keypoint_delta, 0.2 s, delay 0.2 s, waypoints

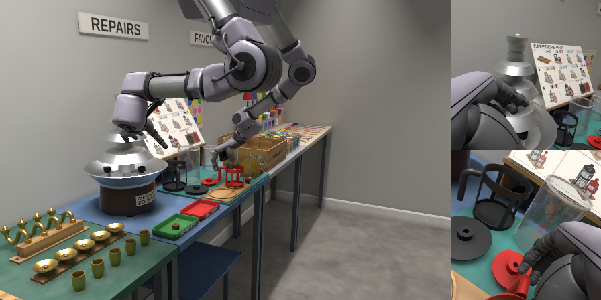R -7 430 1484, -5 99 -12, -93 -1 37, 38, tips 15 18 124, 23 74 126, 5 67 125, -12 42 56, -28 40 51. L -211 211 1053, 38 68 63, 69 25 -68, 96, tips 15 11 123, 26 -103 125, 5 -104 125, -16 -104 122, -40 -101 104. Base. Camera 513, 0 23 97, 100 -1 0

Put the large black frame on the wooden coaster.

R500500500517500493483500507t500493500i501508499m500514501r500498510l500498507 L500499501500501498500503498t500500501i500498500m500500500r500500500l500500500 B500500500
